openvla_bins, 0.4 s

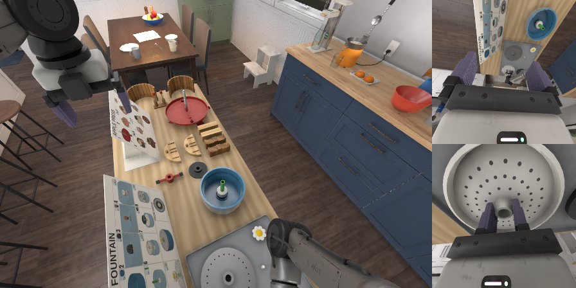R 150 664 503, 1 64 77, 93 -30 24, 31. L -236 -69 370, 0 64 77, 92 -30 24, 94. Base. Camera 1700, 0 -64 -77

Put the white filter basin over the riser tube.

128 111 119 128 127 129 52 128 128 128 128 128 128 255 128 128 128
